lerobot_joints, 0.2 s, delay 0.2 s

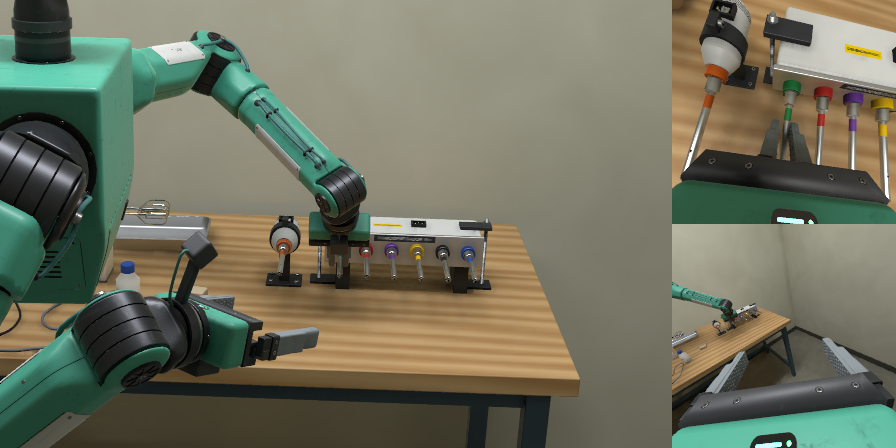R joints -28 34 56 140 -66 72 -37, 347 -357 372, 63 74 -25, 76 -65 -1, 110. L joints 82 69 -113 110 50 -87 -41, 485 515 100, 5 56 -83, 100 -6 1, 15. Torso joints 769. Base. Camera 350 -1461 883, 6 94 -34, 100 -5 4
{"right_j1.pos": -28.2, "right_j2.pos": 33.7, "right_j3.pos": 56.4, "right_j4.pos": 140.0, "right_j5.pos": -66.2, "right_j6.pos": 72.3, "right_j7.pos": -37.3, "right_grip.pos": 100, "left_j1.pos": 82.2, "left_j2.pos": 68.9, "left_j3.pos": -113.4, "left_j4.pos": 110.2, "left_j5.pos": 50.1, "left_j6.pos": -86.6, "left_j7.pos": -41.0, "left_grip.pos": 14, "t1.pos": 769.0, "forward.pos": 0.0, "left.pos": 0.0, "turn_left.pos": 0.0}

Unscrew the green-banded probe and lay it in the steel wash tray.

{"right_j1.pos": -28.2, "right_j2.pos": 33.7, "right_j3.pos": 56.4, "right_j4.pos": 140.0, "right_j5.pos": -66.3, "right_j6.pos": 72.4, "right_j7.pos": -37.4, "right_grip.pos": 100, "left_j1.pos": 82.4, "left_j2.pos": 68.9, "left_j3.pos": -113.2, "left_j4.pos": 109.6, "left_j5.pos": 50.6, "left_j6.pos": -86.8, "left_j7.pos": -42.0, "left_grip.pos": 25, "t1.pos": 769.1, "forward.pos": -0.1, "left.pos": 0.0, "turn_left.pos": 0.0}
